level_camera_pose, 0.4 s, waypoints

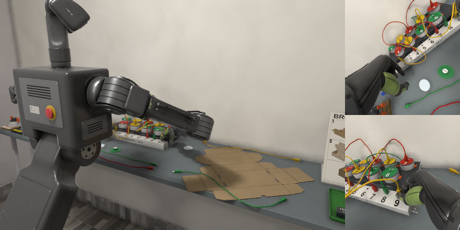R -53 482 1312, -63 66 41, 49 -7 87, 0, tips 19 41 125, 15 62 127, 7 45 63, -10 43 56, -22 42 51. L -399 369 1318, -8 100 5, -49 1 -87, 9, tips 15 -30 124, 15 -64 125, 6 -44 74, -10 -40 66, -21 -39 60. Base. Camera 1339, 0 26 97, 100 0 0
R487621578437566541549493587000t500500500i500500500m500500500r500500500l500500500 L400592580492600505451501413009t500500500i500500500m500500500r500500500l500500500 B500500500

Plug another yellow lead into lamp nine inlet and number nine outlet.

R486621578436566539549495587000t500505499i501494499l501499501
